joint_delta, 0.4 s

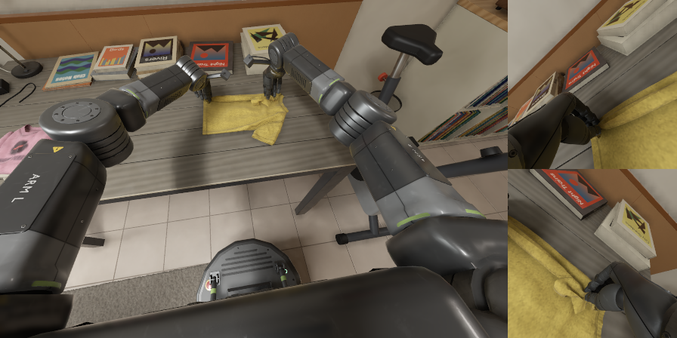R joints 86 13 -67 39 53 -65 25, 740 -190 772, -14 0 -99, 99 0 -14, 0, tips 16 44 125, 23 55 127, 3 49 126, -13 47 122, -28 49 110. L joints 92 5 -99 37 62 -42 49, 775 56 765, 12 0 -99, -99 0 -12, 0, tips 17 -40 125, 21 -54 127, 5 -49 125, -13 -47 122, -28 -49 109. Torso joints 181. Base. Head -9 52. Camera 150 -40 1246, 47 -7 -88, -15 -99 0

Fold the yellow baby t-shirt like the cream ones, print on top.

Rt504536479i496477489m502489493r500500500l500500500 L502504498511495497508500t503461479i498524489m501511494r500500500l500500500 B500500500
